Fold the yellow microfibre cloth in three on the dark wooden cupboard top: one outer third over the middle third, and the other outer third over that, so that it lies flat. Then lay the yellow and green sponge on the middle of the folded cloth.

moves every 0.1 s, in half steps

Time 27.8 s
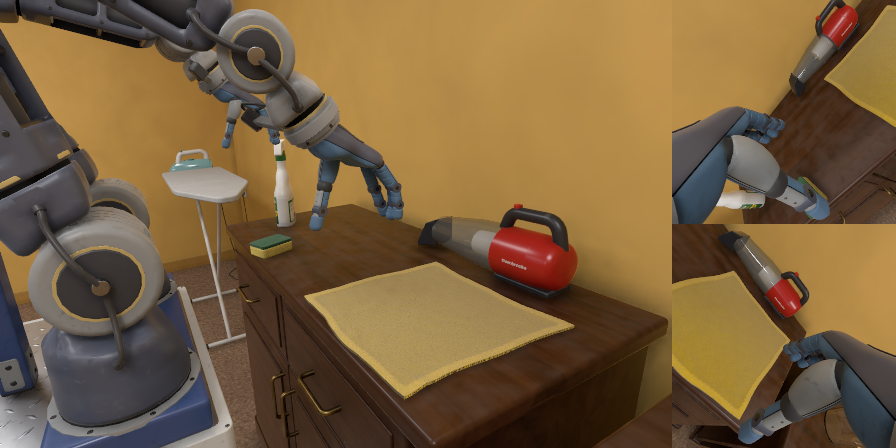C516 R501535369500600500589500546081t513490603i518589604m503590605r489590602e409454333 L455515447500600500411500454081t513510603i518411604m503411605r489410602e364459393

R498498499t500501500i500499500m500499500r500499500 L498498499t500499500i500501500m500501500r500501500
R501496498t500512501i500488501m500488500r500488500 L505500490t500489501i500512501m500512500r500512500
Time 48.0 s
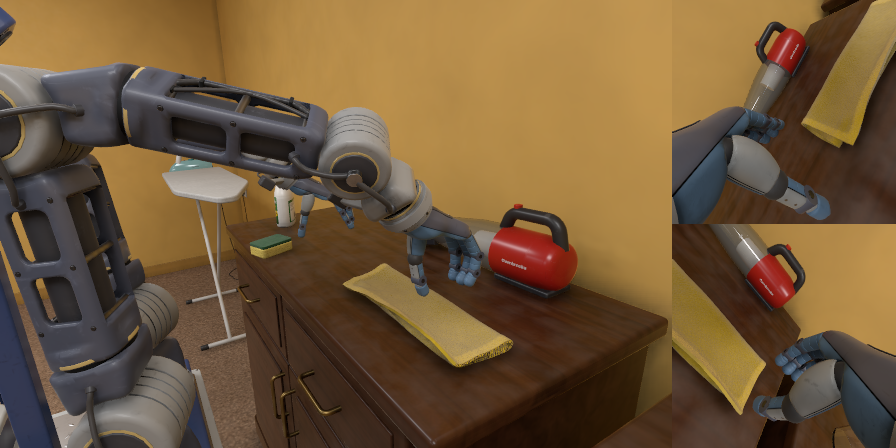C516 R529557367509600504589490544040t513513605i518566606m503566605r490566602e422501348 L488560443509600501401509490081t513511603i517411604m503410605r489410602e381503418

R509472483499500504500 L444490573501536504500
R509474483497500503500 L444494573501536504500
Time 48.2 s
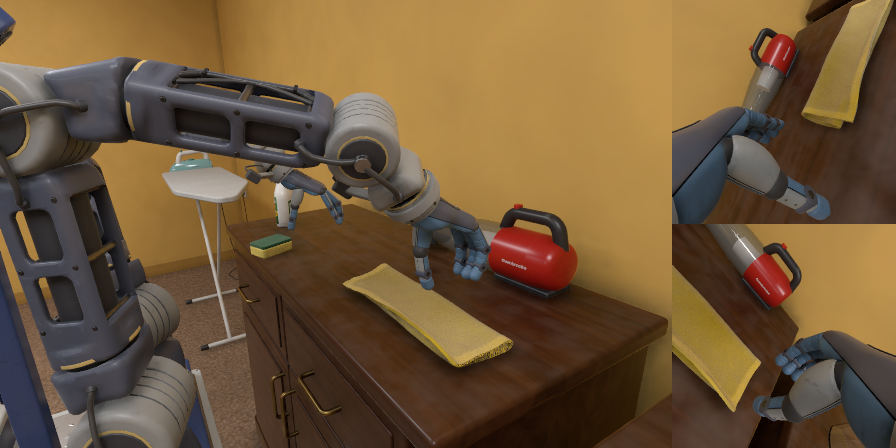C516 R530554366507600504589492544040t513513605i518566606m503566605r490566602e424501348 L482559450508600500400508503081t513511603i517411604m503410605r489410602e378505425

R509476483 L444496573502536506500
R509480483499498502500 L444498573502536506500
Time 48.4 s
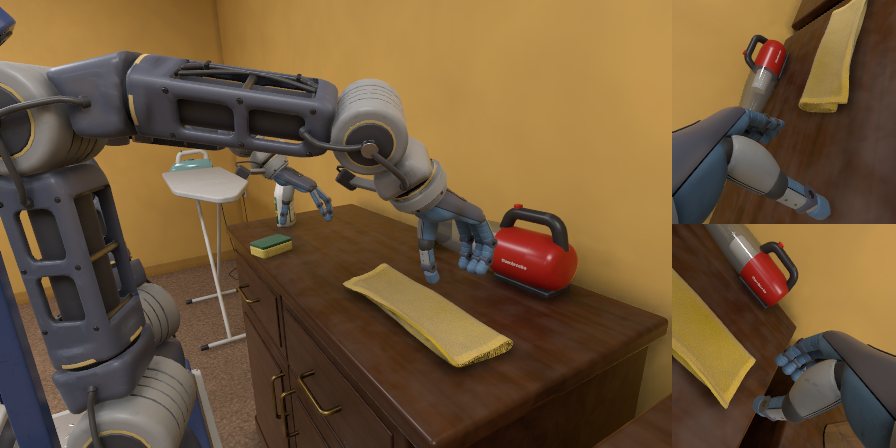C516 R531552364506600503589493544040t513513605i518566606m503566605r490566602e425501348 L477558458506600499402506517081t513511603i517411604m503410605r489410602e376507431

R510480485 L443498575501536504500
R509478483499500502500 L443502575501534504500
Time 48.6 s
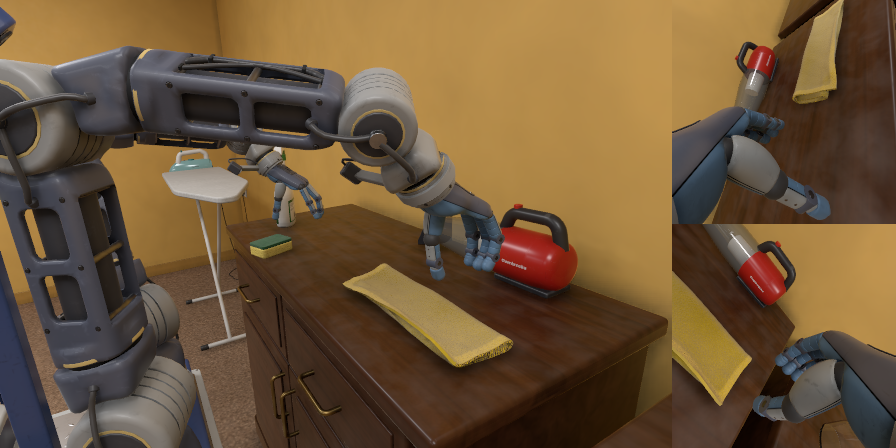C516 R532550362505600503589494545040t513513605i518566606m503566605r490566602e427501348 L471558466504600498405505530081t513511603i517411604m503410605r489410602e375509437

R509478483499500502500 L444506573503534503500
R511478482499500502500 L444510571503536503500
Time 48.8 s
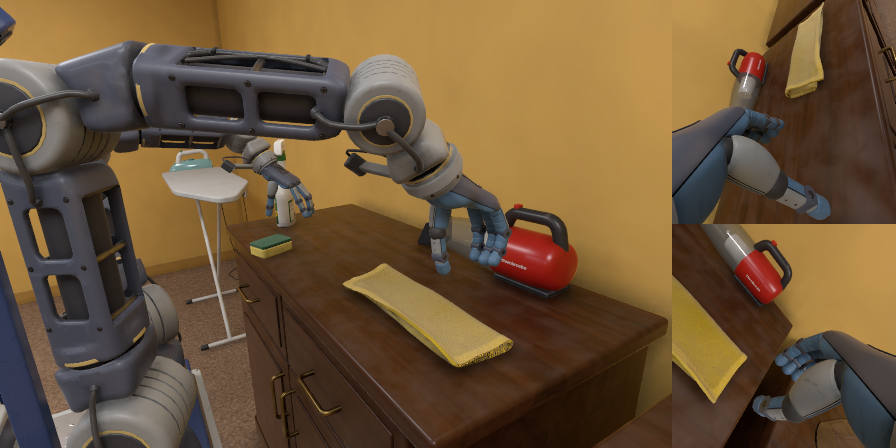C516 R533547360504600502589495545040t513513605i518566606m503566605r490566602e428501348 L465559474503600498409504542081t513511603i517411604m503410605r489410602e373512444

R513476480499498502500 L444516571503536503500
R512474478499498502500 L444526571503534503500
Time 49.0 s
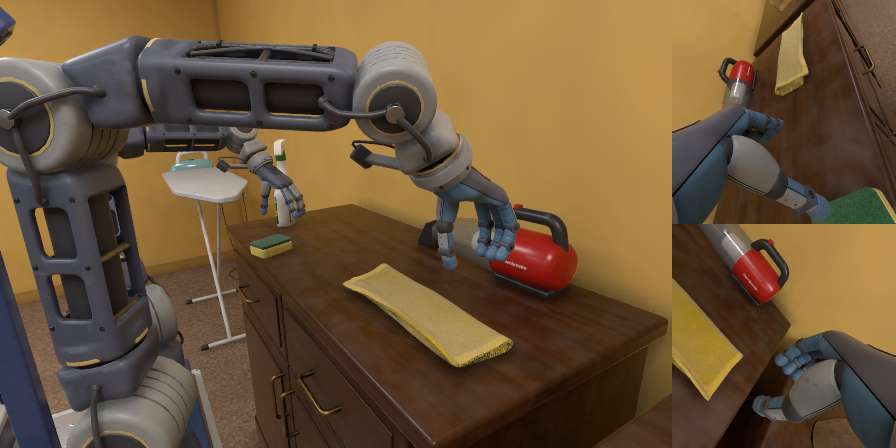C516 R535545358503600501589497545040t513513605i518566606m503566605r490566602e431501348 L459561482502600499416502554081t513511603i517411604m503410605r489410602e372516452

R512476478499500504500 L450538565503532503500
R511476480499500504500 L459550552501526502500
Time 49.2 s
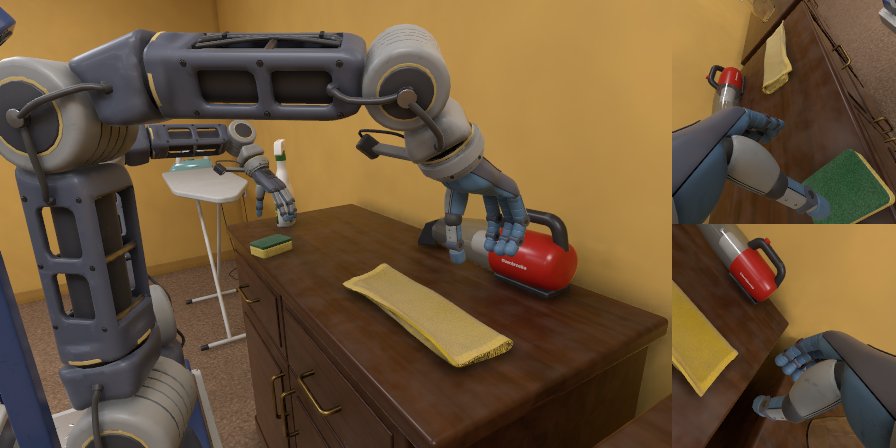C516 R536543356502600501589498546040t513513605i518566606m503566605r490566602e433501348 L453565489501600500423501564081t513511603i517411604m503410605r489410602e371521459

R508480483499500502500 L473554535501518502500
R505486488 L484548517
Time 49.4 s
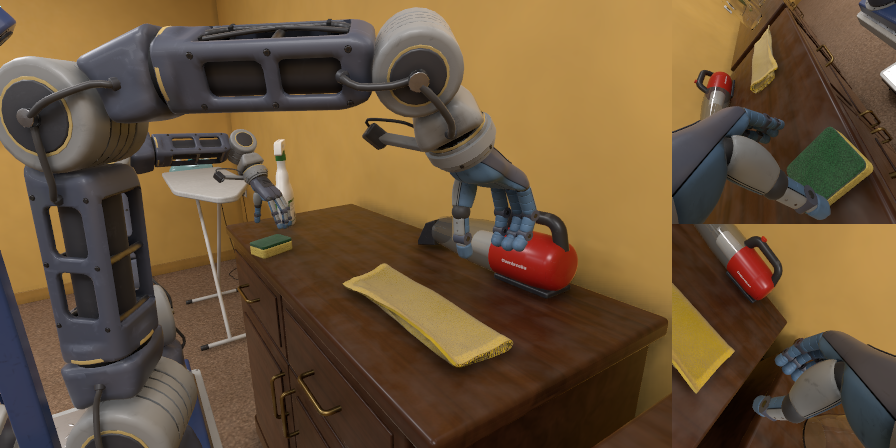C516 R537541355501600501589499546040t513513605i518566606m503566605r490566602e435501348 L451570493501600499427501568081t513511603i517411604m503410605r489410602e370526464

R504490493 L493532506502504499500
L496514501
